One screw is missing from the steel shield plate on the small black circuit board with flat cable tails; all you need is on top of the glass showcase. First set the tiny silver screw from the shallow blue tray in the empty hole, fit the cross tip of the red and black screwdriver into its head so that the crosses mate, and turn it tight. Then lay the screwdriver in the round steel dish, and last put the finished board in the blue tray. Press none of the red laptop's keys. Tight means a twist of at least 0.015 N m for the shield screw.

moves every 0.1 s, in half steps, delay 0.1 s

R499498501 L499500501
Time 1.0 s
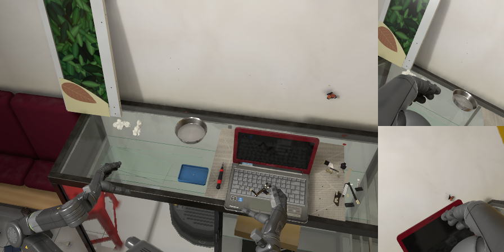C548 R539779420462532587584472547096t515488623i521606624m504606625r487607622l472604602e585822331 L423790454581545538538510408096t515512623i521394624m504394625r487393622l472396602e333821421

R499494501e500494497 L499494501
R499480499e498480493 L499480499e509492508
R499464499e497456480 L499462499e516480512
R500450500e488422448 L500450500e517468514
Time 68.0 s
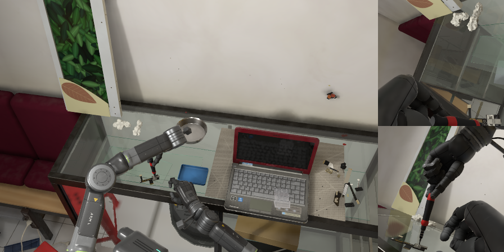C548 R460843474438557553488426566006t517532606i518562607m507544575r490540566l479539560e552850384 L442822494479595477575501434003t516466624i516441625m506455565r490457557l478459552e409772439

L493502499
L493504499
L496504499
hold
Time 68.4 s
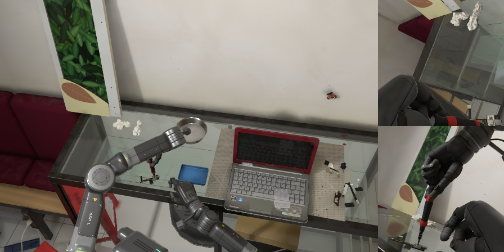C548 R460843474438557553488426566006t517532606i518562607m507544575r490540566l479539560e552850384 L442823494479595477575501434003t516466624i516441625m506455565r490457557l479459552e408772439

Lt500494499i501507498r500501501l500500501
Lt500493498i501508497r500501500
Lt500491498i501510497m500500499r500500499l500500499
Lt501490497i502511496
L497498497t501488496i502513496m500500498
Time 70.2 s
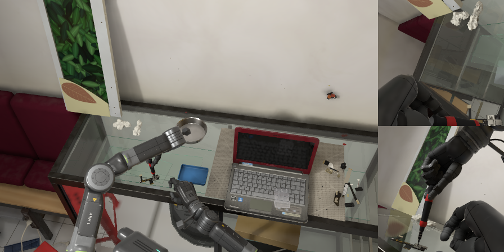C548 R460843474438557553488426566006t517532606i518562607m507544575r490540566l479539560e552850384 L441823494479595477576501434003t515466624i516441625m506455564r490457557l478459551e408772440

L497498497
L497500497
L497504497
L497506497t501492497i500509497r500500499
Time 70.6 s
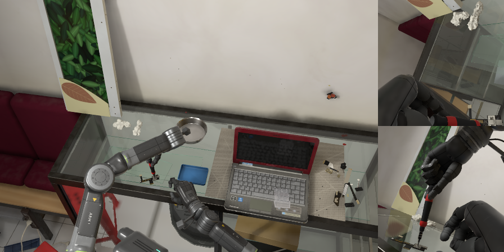C548 R460843474438557553488426566006t517532606i518562607m507544575r490540566l479539560e552850384 L441823494479595477575501434003t515466624i517441625m506455563r490457556l478459551e408772440

L498506496t501490497i500511496
L500506497t502489497i501512496
L499506499499500501500t503487496i502513495
hold
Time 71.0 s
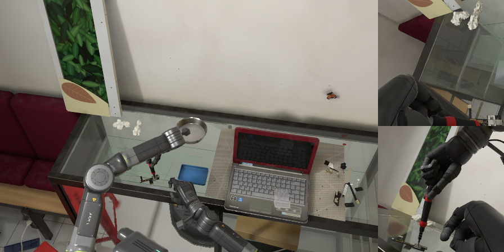C548 R460843474438557553488426566006t517532606i518562607m507544575r490540566l479539560e552850384 L441824494479595478576501434003t514466624i516441625m506455563r490457556l478459551e407772440

hold
L500502497
L500500497
L497500497
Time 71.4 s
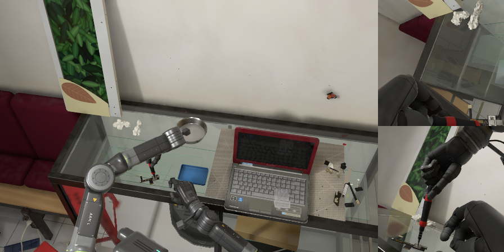C548 R460843474438557553488426566006t517532606i518562607m507544575r490540566l479539560e552850384 L441824494478595477576501435003t514466624i516441625m506455563r490457556l478459551e408772440

hold
L497504497
L497508497
hold
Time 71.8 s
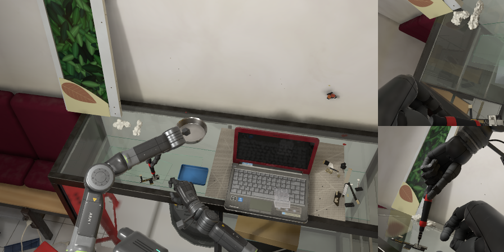C548 R460843474438557553488426566006t517532606i518562607m507544575r490540566l479539560e552850384 L441824494478595477576501435003t515466624i516441625m506455563r490457556l478459551e408772440

hold
hold
L500502497500500500500
L500498497
L500494497
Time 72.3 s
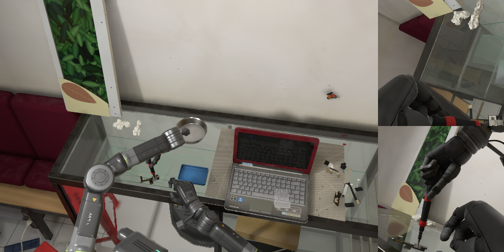C548 R460843474438557553488426566006t517532606i518562607m507544575r490540566l479539560e552850384 L441824494478595477576502435003t514466624i516441625m506455563r490457556l478459551e408772440

L499492499
L497492497t503489497i502511497
Lt502493498i501506498
L498496496t501495499i501505499m500501501r500500501
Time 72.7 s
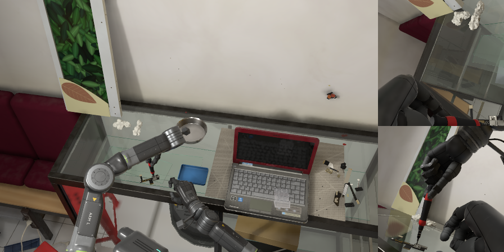C548 R460843474438557553488426566006t517532606i518562607m507544575r490540566l479539560e552850384 L441823494478595477576501435003t516466624i516441625m506455563r490457556l478459551e408772440

Ll500500501
Lm500501502r500500502
L500498497t500494498
L504498496
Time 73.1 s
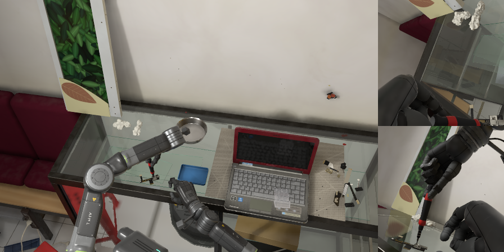C548 R460843474438557553488426566006t517532606i518562607m507544575r490540566l479539560e552850384 L441823494478595477576502435003t516466624i516440626m506456564r490457557l478459552e407772440

L505498494
hold
L498500496
L498502496
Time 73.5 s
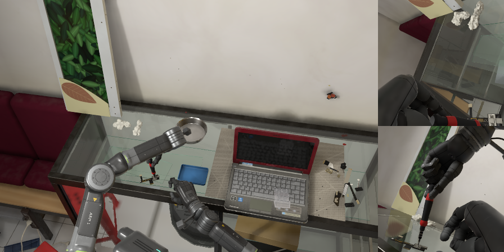C548 R460843474438557553488426566006t517532606i518562607m507544575r490540566l479539560e552850384 L442823493478595477576502435003t516466624i516440626m506456565r490457558l478459552e408772440

L497502497
L499500499
hold
Lt499495499r500501500l501500501
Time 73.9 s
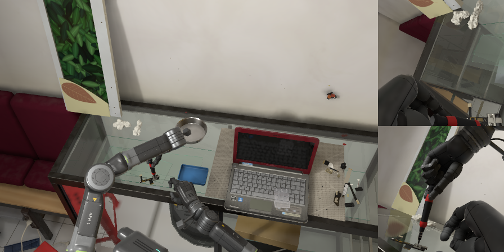C548 R460843474438557553488426566006t517532606i518562607m507544575r490540566l479539560e552850384 L442823493478595477576502435003t516466624i516440626m506456565r490457558l478459552e408772440

hold
hold
L497496497
L497494497
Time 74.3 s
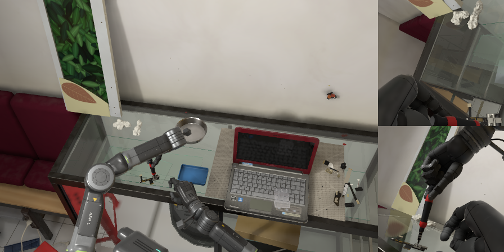C548 R460843474438557553488426566006t517532606i518562607m507544575r490540566l479539560e552850384 L442823493478595477576502435003t515466624i516440626m506456565r490458558l479459553e408772440

hold
L500494497
hold
hold
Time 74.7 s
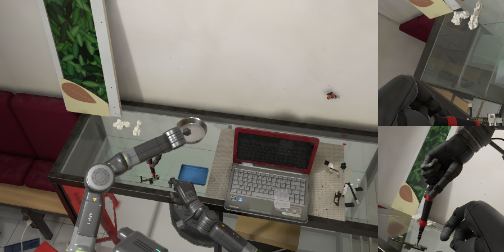C548 R460843474438557553488426566006t517532606i518562607m507544575r490540566l479539560e552850384 L442823493478595477576502435003t515466624i516440626m506456565r490458558l479459553e408772440

hold
L494498503
L492498506
hold
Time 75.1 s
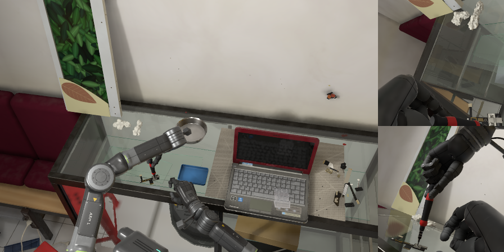C548 R460843474438557553488426566006t517532606i518562607m507544575r490540566l479539560e552850384 L442823493478595477576502435003t515466624i516440626m506456565r490458558l479459553e408772440

L497500500
L499502499
L500502497
L498502496
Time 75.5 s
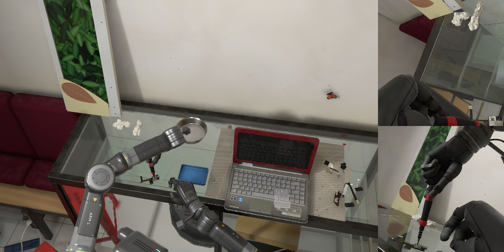C548 R460843474438557553488426566006t517532606i518562607m507544575r490540566l479539560e552850384 L441823494478595477576502435003t515466624i516440626m506456565r490458558l479459553e408772440

hold
hold
L499498499
hold
L499500499
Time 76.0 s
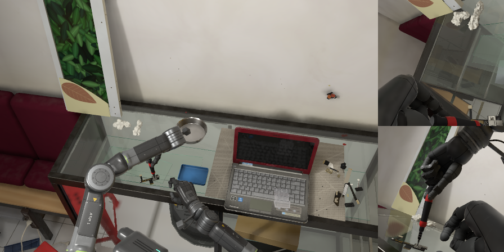C548 R460843474438557553488426566006t517532606i518562607m507544575r490540566l479539560e552850384 L441823494478595477576502435003t515466624i516440626m506456565r490458558l479459553e408772440

L499504499
hold
Lt502494498i501507497
L500504497500510500500t502492498i501509497r500499499l500500499e494492497
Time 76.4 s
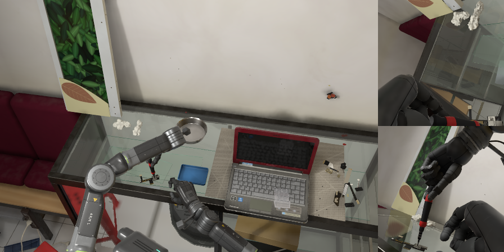C548 R460843474438557553488426566006t517532606i518562607m507544575r490540566l479539560e552850384 L441824494478595477576502435003t514466624i516440626m506456565r490458558l479459553e408773440

L500504497500526500500t502491497i501510497m500499499
L499502499500544500500t502490497i502511497r500499498
L499502499500558500500t502488497i502512496m500499498
L499502499500568500500t502488496i502514495m500500499l500499499
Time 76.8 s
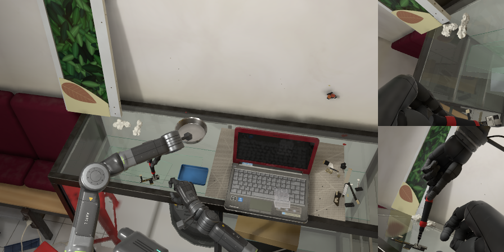C548 R460843474438557553488426566006t517532606i518562607m507544575r490540566l479539560e552850384 L441824495474595483560502420003t515466624i516441625m507455564r490457557l478459552e404770439

L499502499499572499500e429480494
L500502497499574499500
L500502497500574500500
L501502496501574499500
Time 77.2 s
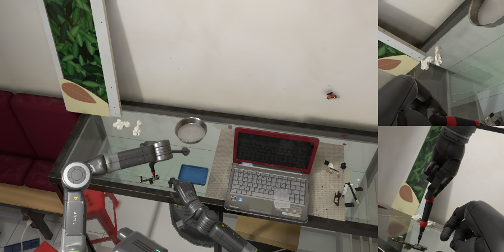C548 R460843474438557553488426566006t517532606i518562607m507544575r490540566l479539560e552850384 L441824495469595497515501401003t515466624i516441625m507455563r490457556l478458551e391766438

L500502497501574499500e425504490
L500502497500574500500
L500502497500572500500
L500502497499572499500
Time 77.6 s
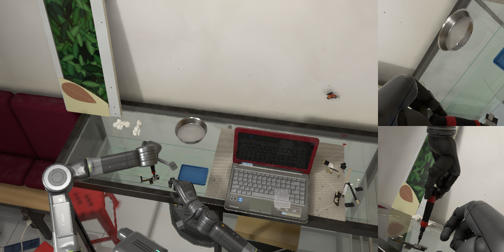C548 R460843474438557553488426566006t517532606i518562607m507544575r490540566l479539560e552850384 L442824496471595513465501407003t515466624i516441625m507455563r490457556l478458551e376767436

L498502496499574499500
L498502496500574500500e443530490
L498502496501572499500
L501502496501572499500
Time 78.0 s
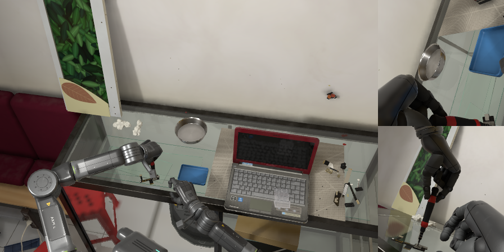C548 R460843474438557553488426566006t517532606i518562607m507544575r490540566l479539560e552850384 L442824496479595523428501431003t515466624i516441625m507455563r490457556l478458551e364772435

L498502496500572500500
L498502496500574500500
L498502496500574500500
L500502497500574500500
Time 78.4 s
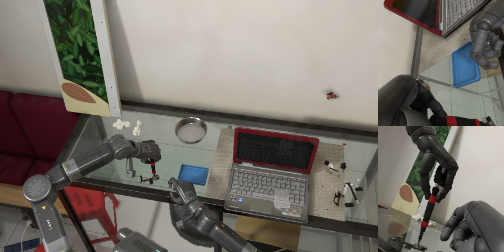C548 R460843474438557553488426566006t517532606i518562607m507544575r490540566l479539560e552850384 L443824496493595531403501474003t516466624i516441625m507455563r490457556l478458551e358781435

L500502497500574500500e523536519
L500504494499574499500
L500502494500574500500
L498502496500572500500
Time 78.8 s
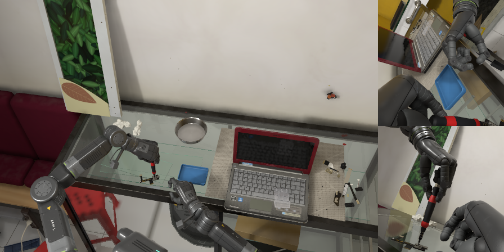C548 R460843474438557553488426566006t517532606i518562607m507544575r490540566l479539560e553850384 L444824495512595529405502531003t516466624i516441625m507455563r490457556l478458551e361788438

L498504496499572501500
L498504496499572501500e583502526
L498504496500574503500
L500504497501566501500t500488496
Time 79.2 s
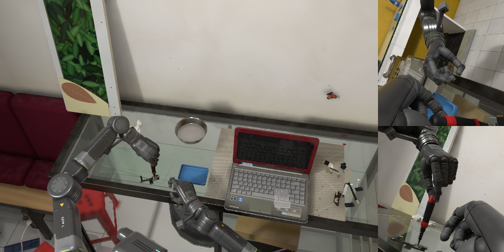C548 R460843474438557553488426566006t517532606i518562607m507544575r490540566l479539560e553850384 L444824495524595520432502573003t516466624i516441625m507455563r490457556l478458551e374791443

L500504497500552500500
L498502496499534501500
hold
L498502496500506503500
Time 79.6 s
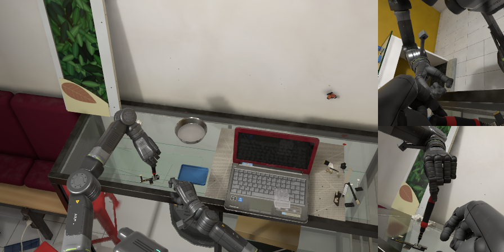C548 R460843474438557553488426566006t517532606i518562607m507544575r490540566l479539560e552850384 L444824494530595512457502590003t515466624i516441625m507455563r490457556l478458551e390790445

hold
hold
L499494499
L499488499
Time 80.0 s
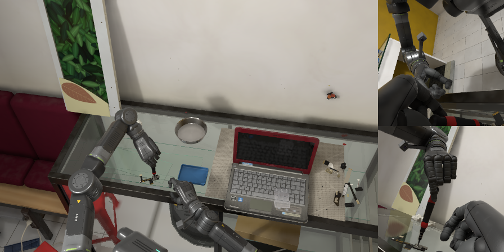C548 R460843474438557553488426566006t517532606i518562607m507544575r490540566l479539560e552850384 L444824494529595511459502591003t515466624i516441625m507455563r490457556l478458551e391790445

L500488497t500490497i502512496
L498492496500496500500t499494499i501507498
L500496497501478499500t499496499i501506498l501501501
L499498499501456499500t500495499m500501501r499500501e422500493
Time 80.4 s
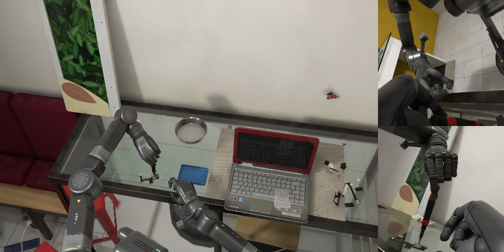C548 R460843474438557553488426566006t517532606i518562607m507544575r490540566l479539560e552850384 L444822494529595511458502591003t515466624i516441625m507455563r490457556l478458551e392789445

L497498497500434500500t501493498
L497496497500418500500t501491498i501507498m500500501
L500494497501408499500t502490497i502509497m500499500
L501496499501408499500t502489497i502510497m500499499r500500499l500500499
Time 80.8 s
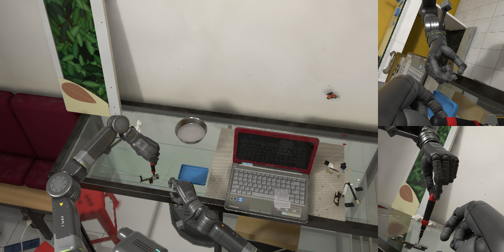C548 R460843474438557553488426566006t517532606i518562607m507544575r490540566l479539560e553850384 L444823495521595522425501566003t514467624i516441625m507456564r490457557l478459552e373790443

L503496500500408497500t502488496i502512496e431476468
L503496500500410497500t502487496i502513495
L503496500503412497500
L501498499501414499500e489444479
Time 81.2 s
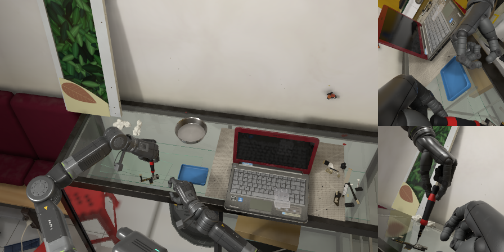C548 R460843474438557553488426566006t517532606i518562607m507544575r490540566l479539560e552849383 L443822496501595531400501500003t515466624i517442625m507455563r490457556l478459551e359785437

L501496499501418499500
L501496499501416499500
L503496497501414499500
L501496499500410500500e560448504
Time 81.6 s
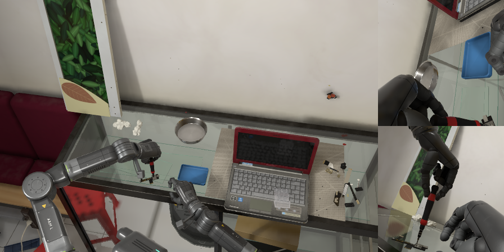C548 R460843474438557553488426566006t517532606i518562607m507544575r490540566l479539560e552850384 L442823496484595527417502444003t515466624i517442625m507455563r490457556l478459551e359774433

L500496500501410501500
L499496499501408501500
L499496499500408500500e590474513
L499498499500406500500
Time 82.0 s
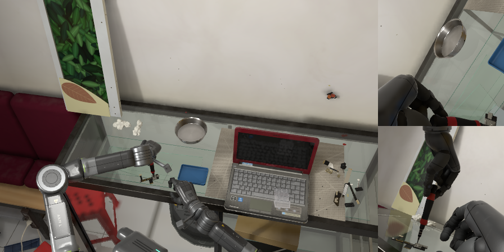C548 R460843474438557553488426566006t517532606i518562607m507544575r490540566l479539560e552850384 L441822496471595513466502406003t515466624i517442625m507455563r490457556l478459551e372766435

L498498496500408500500
L497500494499408501500e601502510
L497498494499408501500
L498498496499408501500
